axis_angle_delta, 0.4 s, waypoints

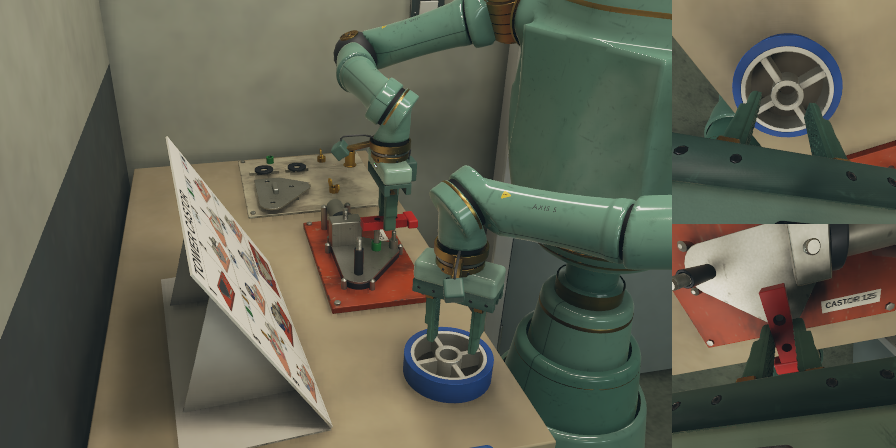R 365 -166 81, 0 0 -100, -29 -96 0, 21. L 448 133 56, 0 1 -100, 54 -84 -1, 49. Base. Camera 938 689 625, -42 -77 -47, -88 48 0

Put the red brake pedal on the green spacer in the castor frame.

right position: 0.0 0.1 -1.6; gripper: 0.0
left position: 0.0 0.0 0.0
base: 0.0 0.0 0.0
